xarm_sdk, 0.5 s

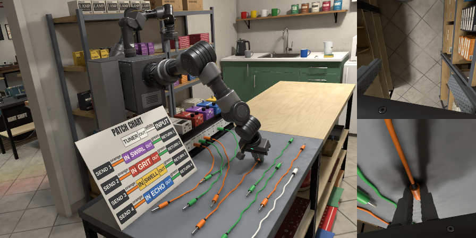R 208 -716 16, 51 14 -85, -28 96 -1, 13. L 528 285 404, 0 0 -100, 0 100 0, 110. Base. Camera -679 -1401 576, 55 77 -31, 79 -60 -9
right.set_servo_cartesian([207.7, -716.3, 16.3, -179.5, 32.0, -163.4])
right.set_gripper_position(101)
left.set_servo_cartesian([528.0, 285.1, 404.4, 180.0, 0.0, 180.0])
left.set_gripper_position(850)
base.move(0.0, 0.0, 0.0)

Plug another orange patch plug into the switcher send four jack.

right.set_servo_cartesian([220.2, -702.6, 57.0, -180.3, 31.9, -158.4])
right.set_gripper_position(0)
